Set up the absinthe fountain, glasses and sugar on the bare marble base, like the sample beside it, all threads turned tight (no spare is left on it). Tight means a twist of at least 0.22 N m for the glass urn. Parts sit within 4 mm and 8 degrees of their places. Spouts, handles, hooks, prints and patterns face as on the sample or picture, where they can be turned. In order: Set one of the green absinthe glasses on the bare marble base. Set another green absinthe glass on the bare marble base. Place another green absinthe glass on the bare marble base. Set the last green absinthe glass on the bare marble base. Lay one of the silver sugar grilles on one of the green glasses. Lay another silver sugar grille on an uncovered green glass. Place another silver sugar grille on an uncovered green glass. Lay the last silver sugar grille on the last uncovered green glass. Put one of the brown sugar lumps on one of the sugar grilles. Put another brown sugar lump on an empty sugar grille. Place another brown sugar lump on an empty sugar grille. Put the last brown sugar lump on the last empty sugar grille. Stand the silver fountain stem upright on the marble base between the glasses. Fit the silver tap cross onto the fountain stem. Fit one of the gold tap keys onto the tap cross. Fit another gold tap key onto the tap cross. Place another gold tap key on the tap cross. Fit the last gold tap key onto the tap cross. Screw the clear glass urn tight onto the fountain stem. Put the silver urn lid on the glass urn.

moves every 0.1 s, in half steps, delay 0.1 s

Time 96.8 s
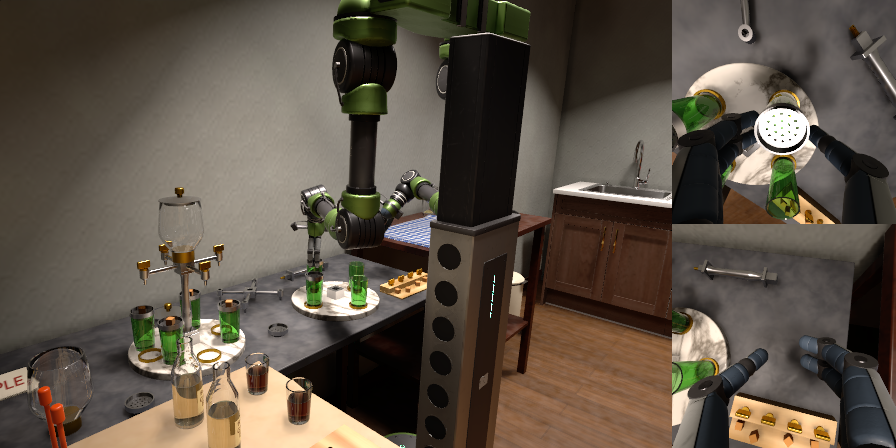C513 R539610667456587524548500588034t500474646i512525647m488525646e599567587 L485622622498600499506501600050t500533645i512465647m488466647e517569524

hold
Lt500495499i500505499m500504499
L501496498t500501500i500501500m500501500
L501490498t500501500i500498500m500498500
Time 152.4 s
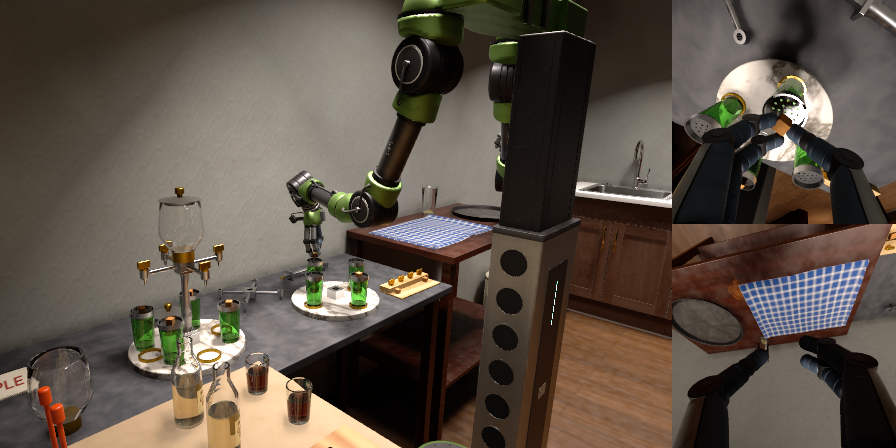C513 R669529721467587537425500434034t500474646i512525647m488525646e652552644 L485614622510598483535512593005t500511644i512485646m488494644e526561546

L503502499500494506500
L503504499498490510500t500493498m500501500
L503506499495488511500
L503508499495488511500
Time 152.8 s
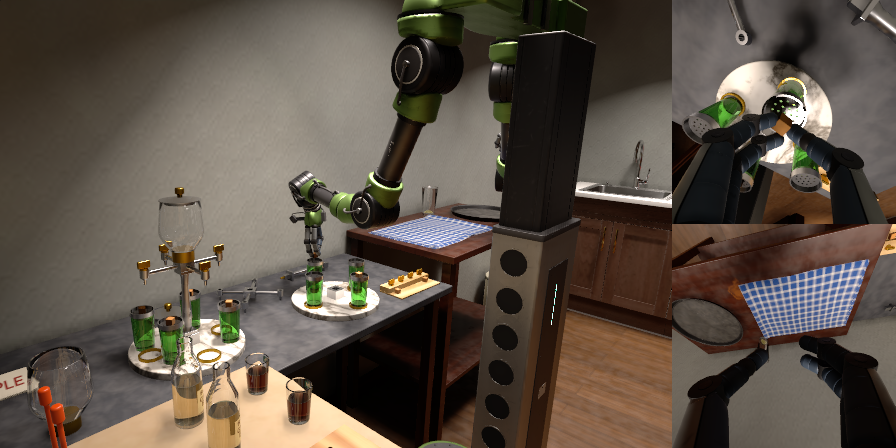C513 R669529721467587537425500434034t500474646i512525647m488525646e652552644 L486615622508598483532514594005t500511645i512485646m488494644e527561546

L501508498
L502510496
L501512498
L501512498
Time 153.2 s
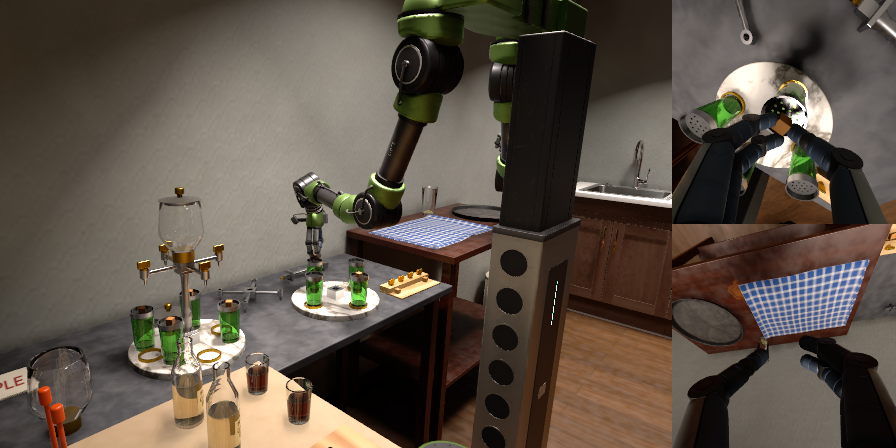C513 R669530721467587537425500434034t500474646i512525647m488525646e652552644 L486617622504598481527517595005t500511645i512485646m488494645e529562545

L501512498
L500512496
L500512496
L500510496
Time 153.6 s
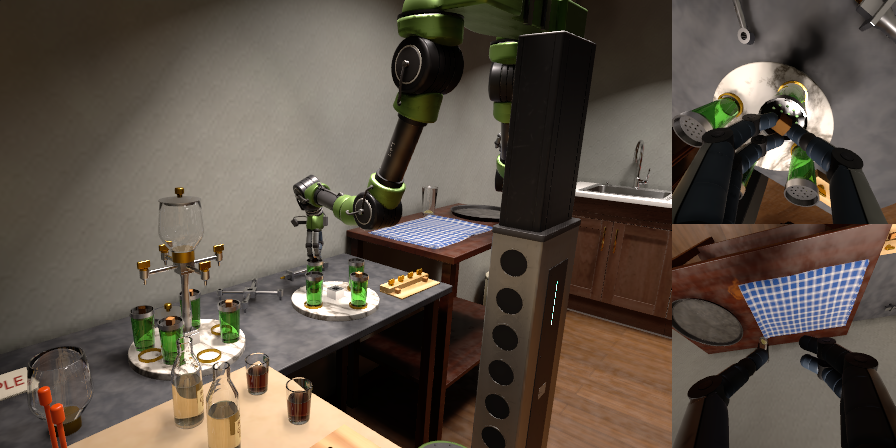C513 R669529721467587537425500434034t500474646i512525647m488525646e652552644 L486619622504598481527517595005t500511645i512485646m488494645e529562545

hold
L501502498
hold
hold
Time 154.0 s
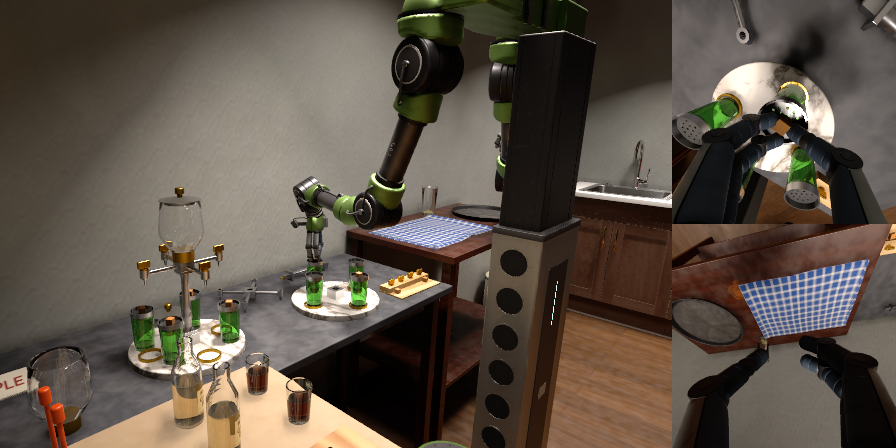C513 R669529721467587537425500434034t500474646i512525647m488525646e652552644 L486620622504598482527517595005t500511645i512485646m488494645e529562545

Lt500497499i500506498
L499498497t500501500i500501500m500501500
Lt500502500i500499500m500498500
L499496497t500503500i500498500m500497500
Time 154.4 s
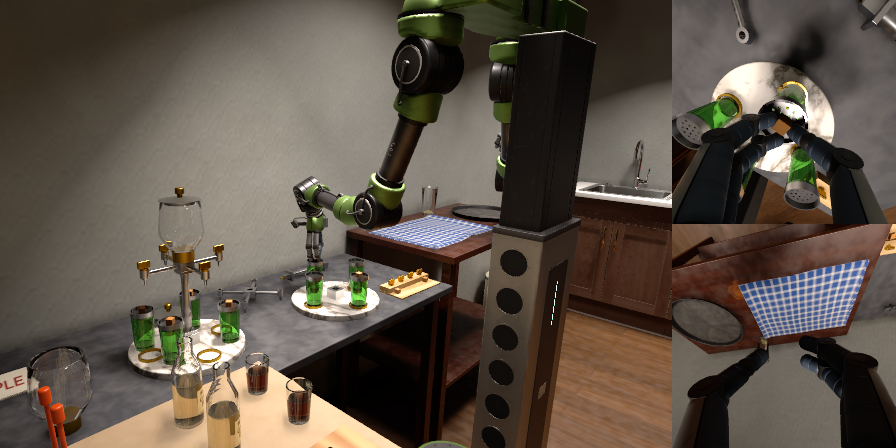C513 R669530721467587537425500434034t500474646i512525647m488525646e652552644 L486620622504598482527517595006t500512645i512484647m488494645e529562545

L501492498t500503500i500497500m500496500
L501486498
L501478498i500499500
L500472496t500502500i500502500m500496501
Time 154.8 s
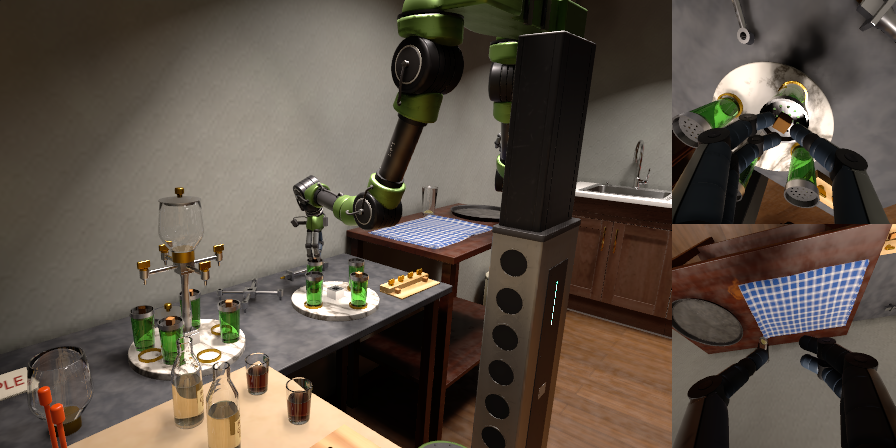C513 R669530721467587537425500434034t500474646i512525647m488525646e652552644 L486619622504598482527517595012t500515645i512481647m488490645e529562545

L500472496m500495501
L500476496m500495501
L501484498t500501500m500497501
Lm500498501
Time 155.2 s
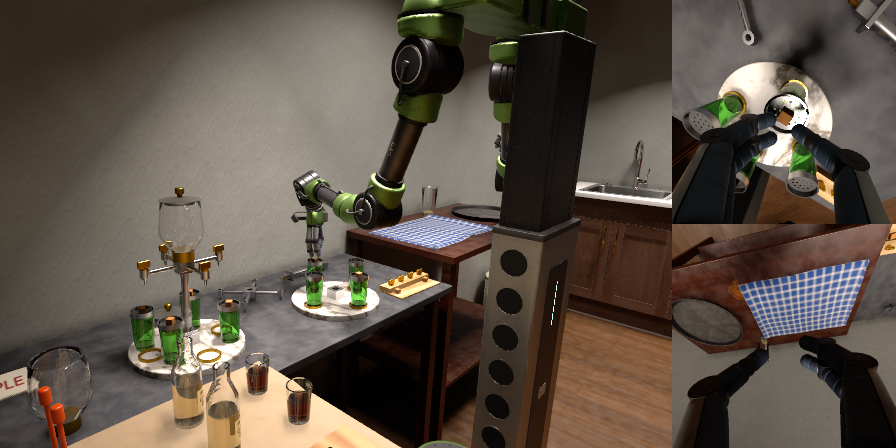C513 R669529721467587537425500434034t500474646i512525647m488525646e652552644 L486615622504598482527517595015t500517645i512483647m488485646e529562545

hold
hold
hold
L510496498t500509500i500492500m500491500
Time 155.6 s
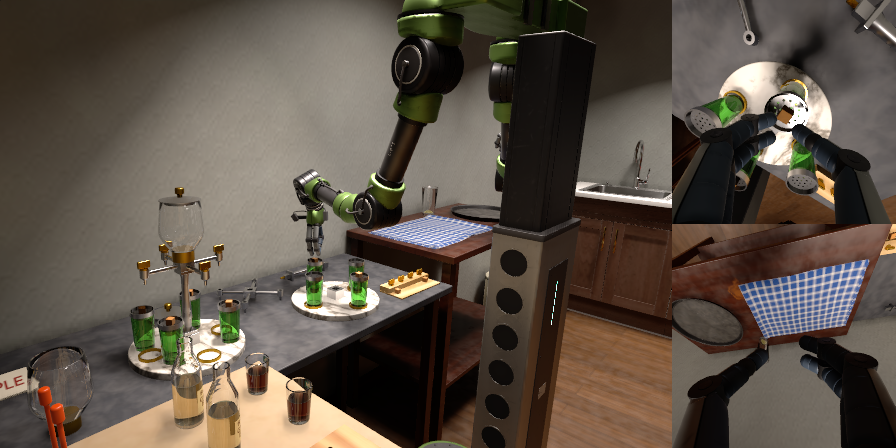C513 R669530721467587537425500434034t500474646i512525647m488525646e652552644 L486614622504598482527517595016t500517645i512483647m488484646e529562545

L523494497501502498500t500513500i500487500m500486500
L551492497501506498500m500488500
L579488498501510498500
L607488499502514496500
